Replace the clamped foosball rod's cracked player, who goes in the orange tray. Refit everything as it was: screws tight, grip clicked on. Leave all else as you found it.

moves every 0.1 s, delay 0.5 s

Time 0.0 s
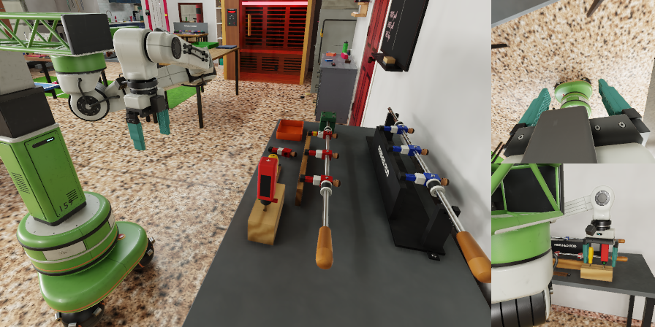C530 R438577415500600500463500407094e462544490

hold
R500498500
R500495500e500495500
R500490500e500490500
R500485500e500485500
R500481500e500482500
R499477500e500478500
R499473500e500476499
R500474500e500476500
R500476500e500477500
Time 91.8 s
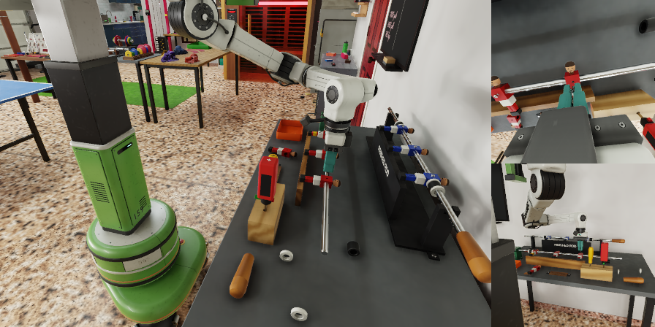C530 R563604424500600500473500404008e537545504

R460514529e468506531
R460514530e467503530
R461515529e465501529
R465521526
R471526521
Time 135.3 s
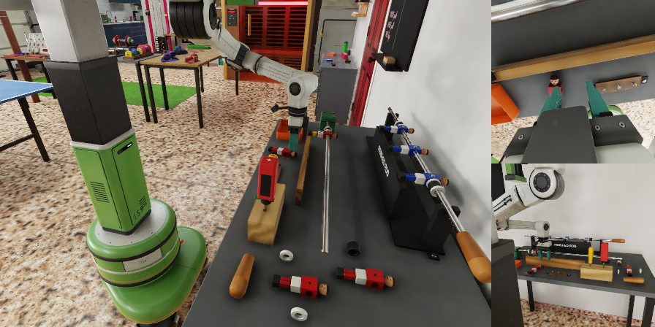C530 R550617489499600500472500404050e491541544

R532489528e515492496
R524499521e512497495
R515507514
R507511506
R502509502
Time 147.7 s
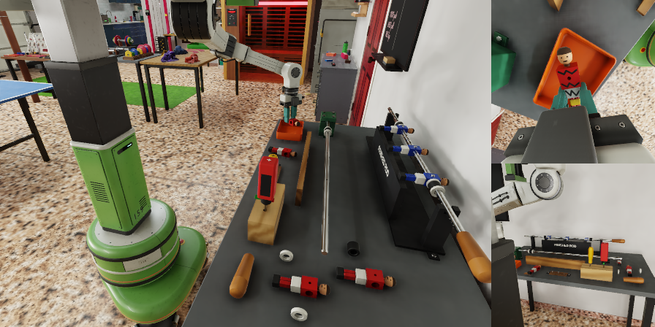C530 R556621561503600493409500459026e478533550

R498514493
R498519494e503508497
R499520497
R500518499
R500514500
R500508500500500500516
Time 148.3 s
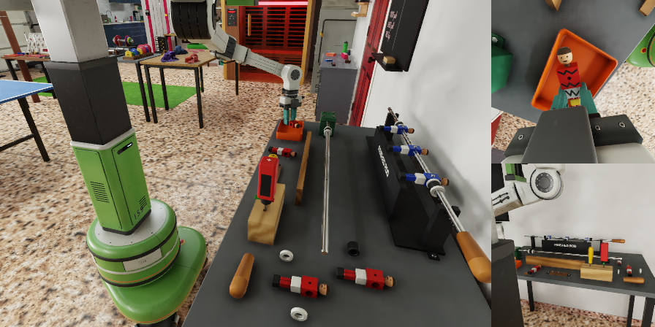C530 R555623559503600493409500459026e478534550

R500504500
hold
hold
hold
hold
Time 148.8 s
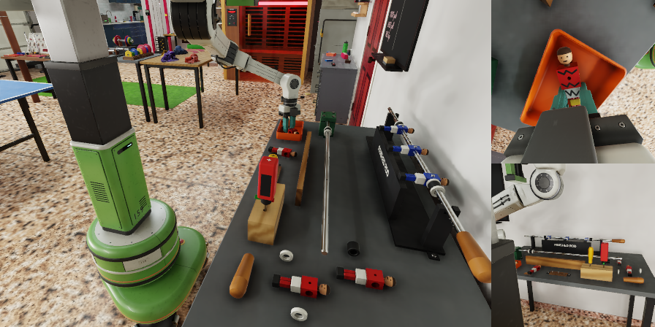C530 R555633558503600493409500459026e480539548

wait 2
R500494500
R500488499
R500479499
R499474497500499500508
R496476490500496500500e491483507
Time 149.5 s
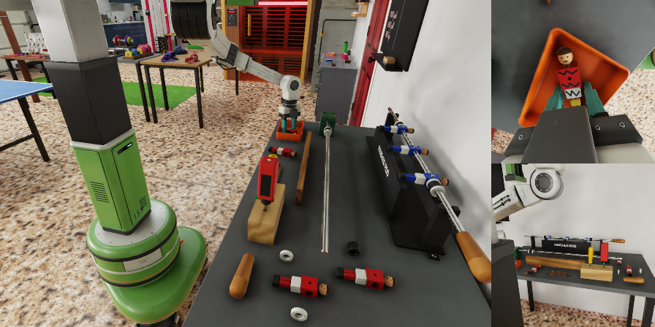C530 R555633558503600493409500459042e480540548

R493484479501492501500
R490491467501488501500
R486495457501484501500
R484496453501482502500
R484496451501481502500e493499501
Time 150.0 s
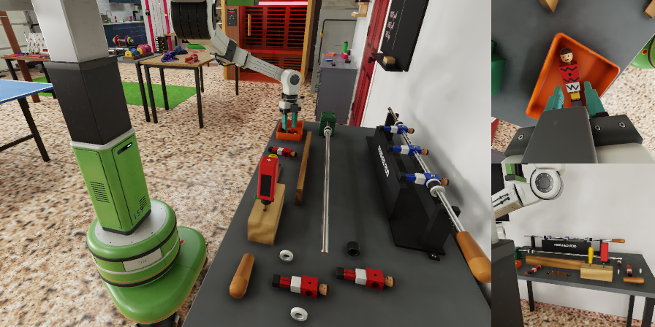C530 R555626557503600493409500459042e477536550

R484497450501481502500e497499501
R484496451501481502500
R484497452501481502500
R485498454501482502500
R488504463501486501500
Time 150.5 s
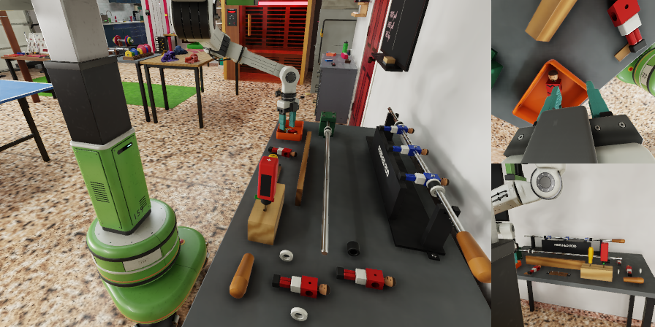C530 R548620537503600496423499436050e470531552

R491511474501490501500
R495514486
R498512494500498501500
R499507499
R500502500
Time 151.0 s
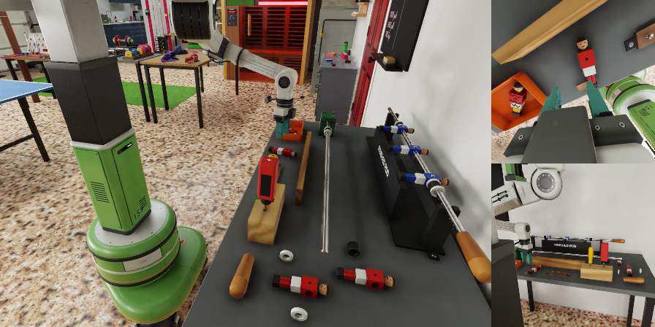C530 R540619514501600499447500415050e470534551

hold
hold
R499504500
R498509499
R498516499
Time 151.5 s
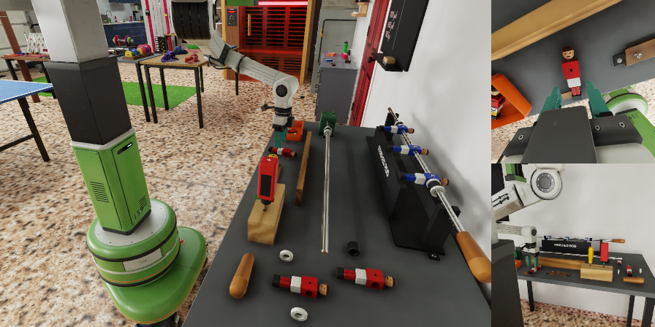C530 R538624506500600500455500411050e472540549

R499519499
R499517500
R500512500
R500506500
R500502500
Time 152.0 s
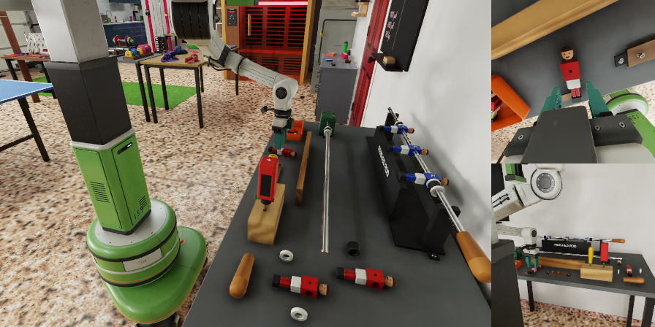C530 R537627506499600500455500411050e472541548

hold
R500500500500500500470
hold
hold
hold
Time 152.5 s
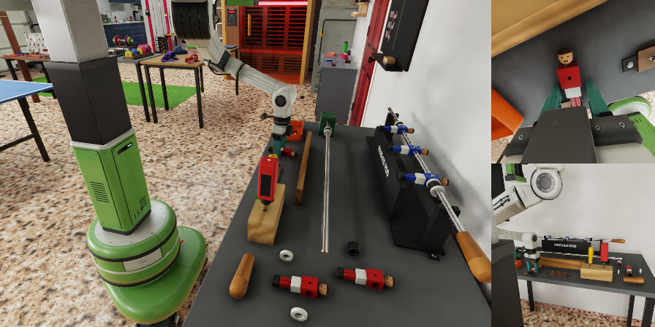C530 R537634506500600500455500411050e472545547

hold
hold
hold
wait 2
R500499500500500500493
R500499500500500500504
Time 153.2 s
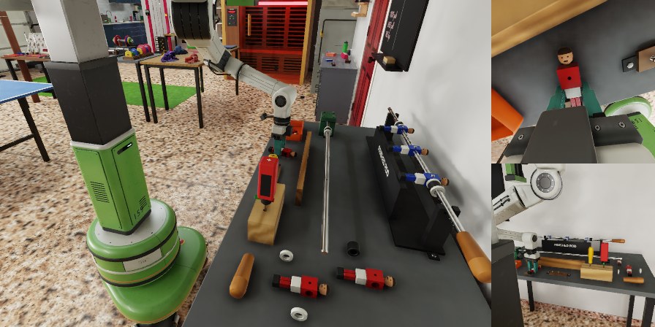C530 R537634506500600500455500411031e472545546

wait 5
R499495500
R499489500
R500478500
R501469499e500481508
R501461497e502477509
R501458492
R502466479
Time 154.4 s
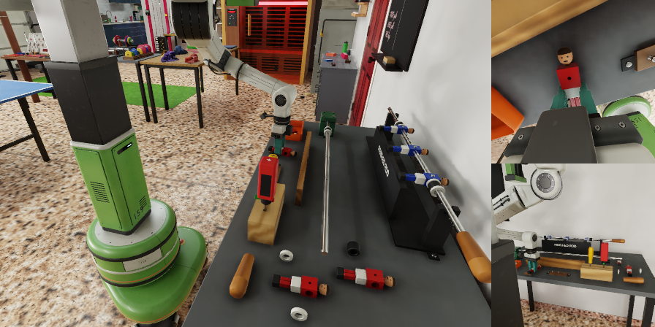C530 R537633506500600500455500411026e472544547

R503478465500499501500
R505489454501498502500
R506495450501498502500
R506498447500498501500
R505498447500498501500
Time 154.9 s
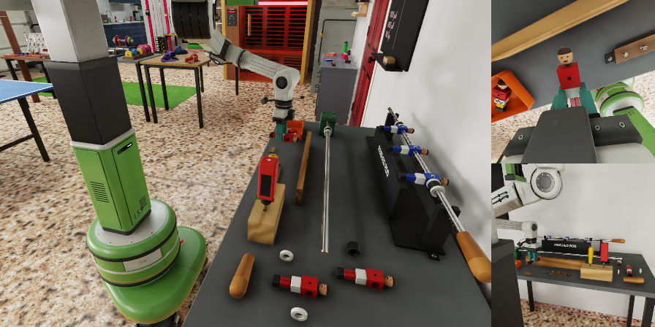C530 R537614504500600500455500411026e472535550

R505498447500498502500e546515474
R506498447
R505497447500499501500
R504497447501498501500
R504497447501498502500
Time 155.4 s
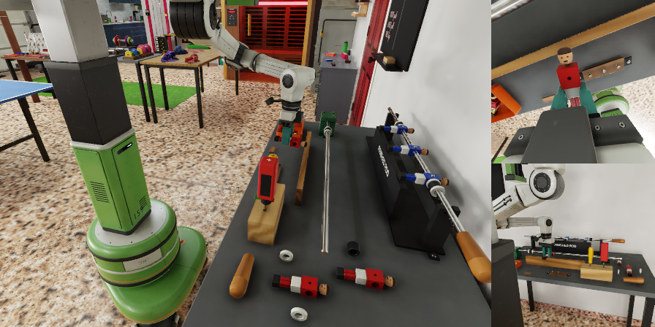C530 R540610478497600501458500409026e490540545

R503498447500498502500
R501498447500498501500
R500497447500498501500e532508454
R499497447500498501500e530505453
R498497447500498501500
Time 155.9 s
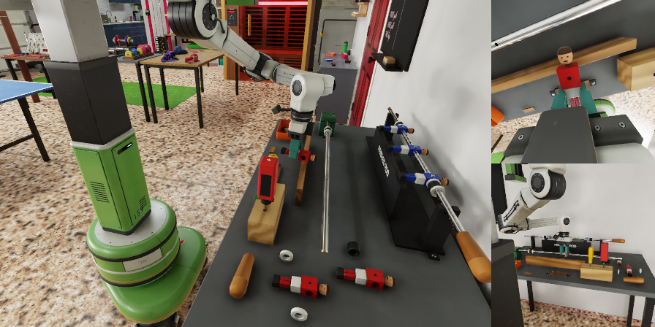C530 R543609450494600502461500408026e514549528

R497498447500498501500
R496498447500498501500
R495497448500499501500
R494497448500499501500e514497449
R493497447500498502500e512495448
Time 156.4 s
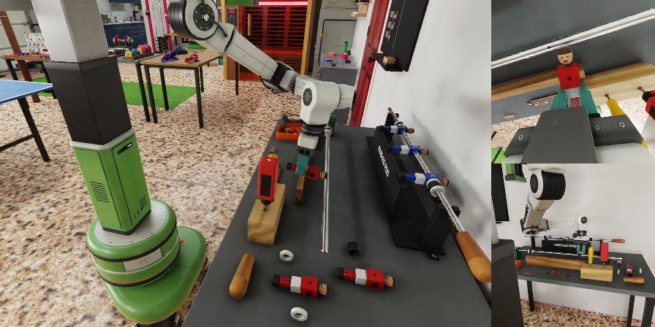C530 R543607422491600503464500407026e531554504

R492497447500498502500e508495448
R492498448500498501500e505495448
R493497448500498501500e502493449
R493497448500498501500e499491448
R492498449500498501500e496490449
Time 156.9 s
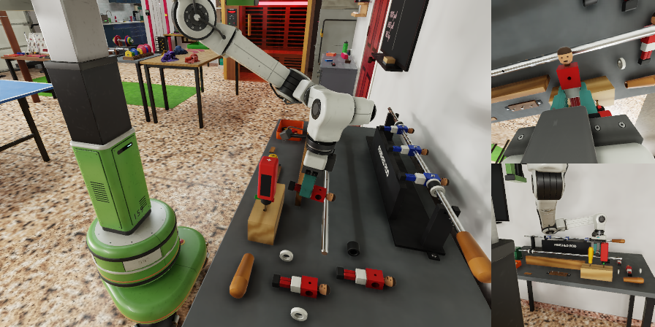C530 R540606394488599504467500406026e541556477

R493505453500498501500e493493454
R495512460e490496460
R497520472e490501473
R498525484499499500500e491505484
R500522494
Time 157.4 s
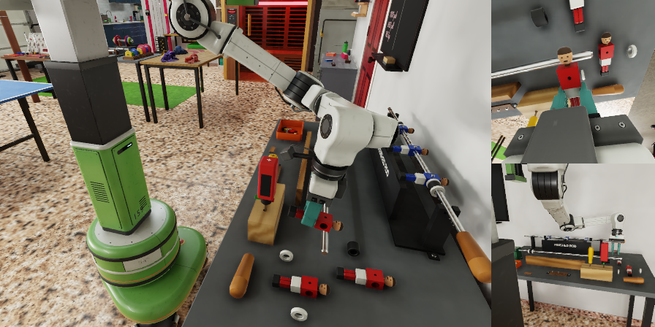C530 R536605366485599505471500404026e543552448

R501514499
R501507501
hold
R500500500
hold
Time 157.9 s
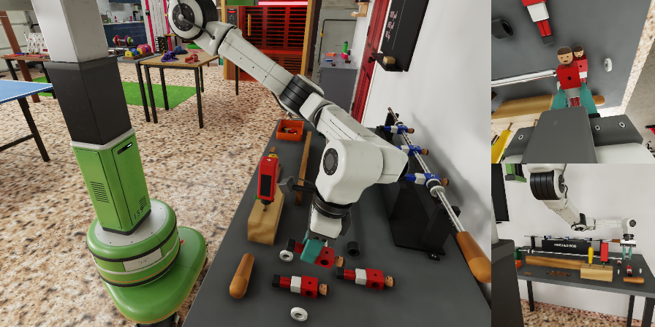C530 R533615350483598504473500404026e537552429

hold
R500499503
R501499506
R502500508
R502500507501500500500
R502499506
R502499505
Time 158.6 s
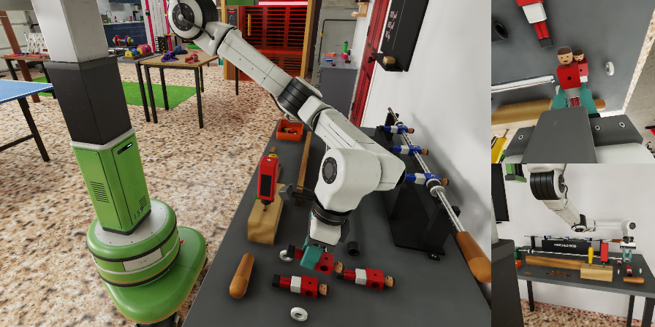C530 R534617350483599504473499404026e537553429

R501499504
hold
hold
hold
R501500504
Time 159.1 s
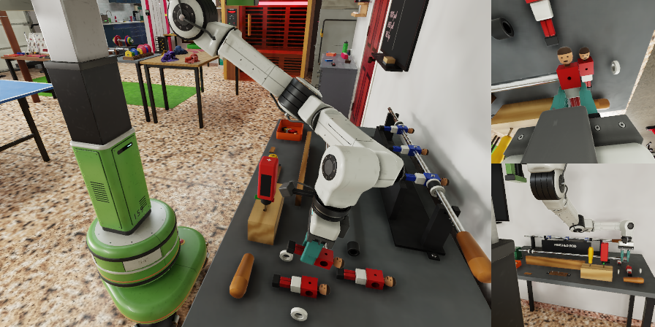C530 R534617353483598505473500404026e538553432

R502499509
R504499515
R505499519
R507500526
R509500534e505505534
R512499543e505505543
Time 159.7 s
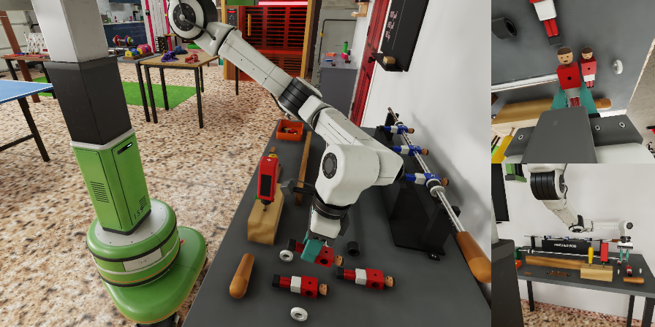C530 R535617355483598505473500404026e538554435

R514499550e503505548
R514500552e500505550
R514499552e497503549
R514499552e495502548
R514500553e493500547
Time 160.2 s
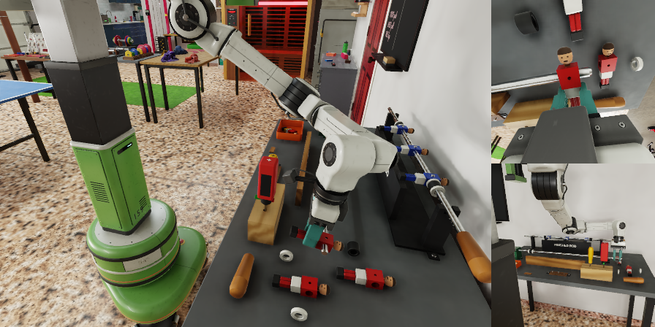C530 R538617366484599505473500404026e540556446

R514500552500500499500e491499547
R515500552e489498546
R515500552500500499500e487496544
R514500552500500499500e485494543
R514500552500500498500e484493542
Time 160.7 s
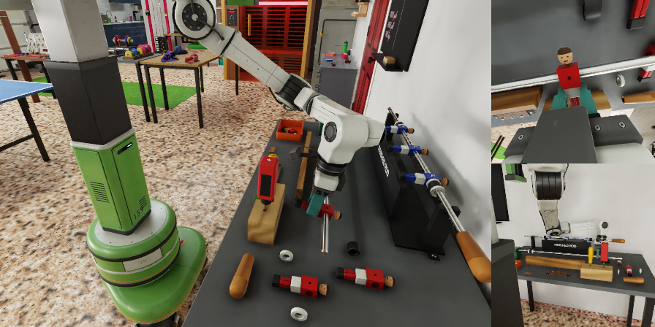C530 R547617396484599504473500404026e539559477

R514500553
R515500553500500499500
R515500552500500498500
R515500552500500498500
R514500552500500498500e481488531
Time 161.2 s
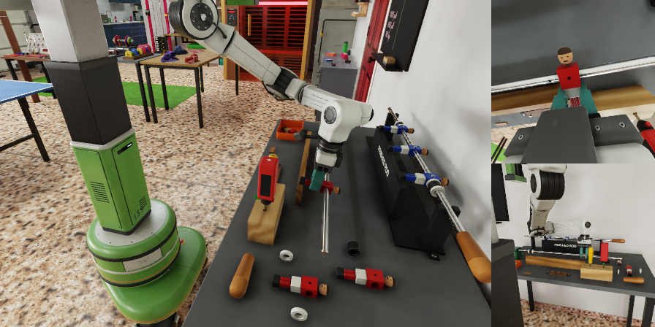C530 R554617422485599504473500404026e533557497

R514500553e481487529
R515499552500500498500e481489525
R515500552e481490522
R515500552500500498500e482490520
R515500553e484490518
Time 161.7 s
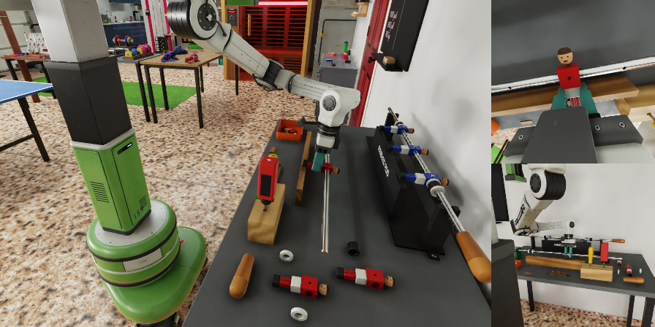C530 R563618452489599503473500404026e520552520

R514500552499500498500e485491516
R514500552
R514500551500500498500
R513500544500500498500
R510500536500500497500
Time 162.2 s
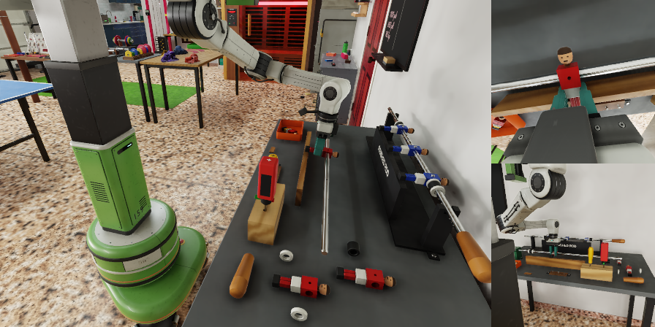C530 R570618478491600503473500404026e512548529

R508500529500500496500
R507501524499500496500e492497506
R505501516499500497500
R503500509500500498517
R501499504
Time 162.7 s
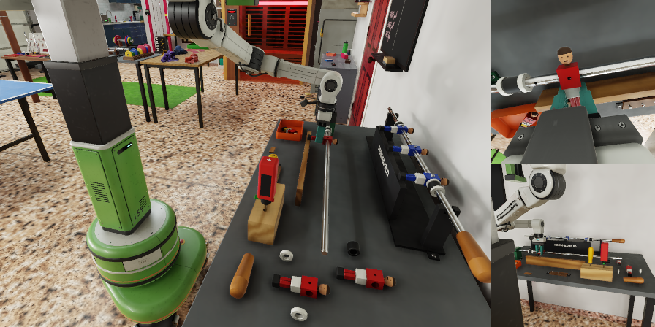C530 R578618506495600501473500404026e505544537

R500499501500500500500
hold
R500500499
hold
hold
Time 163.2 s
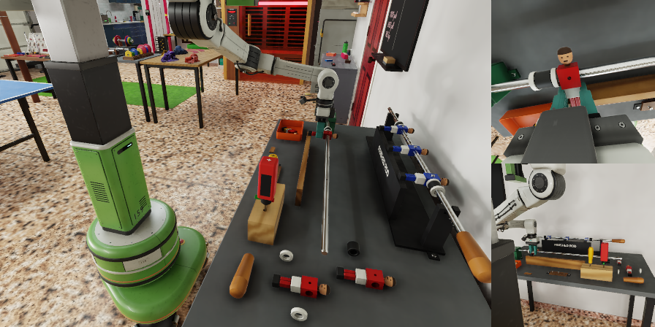C530 R580619515500600500473500404026e503543538

hold
R500495500
R499490500
R497481498
R494475495500500500479
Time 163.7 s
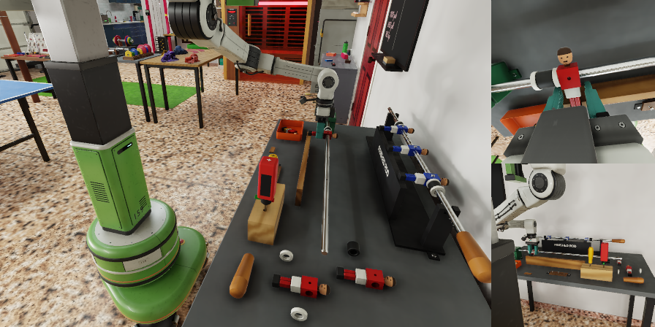C530 R581618516500600500473500404043e503543538

R486479488
R478488481
R470499473e482503506
R465507469e482507504
R462511468
R462512467
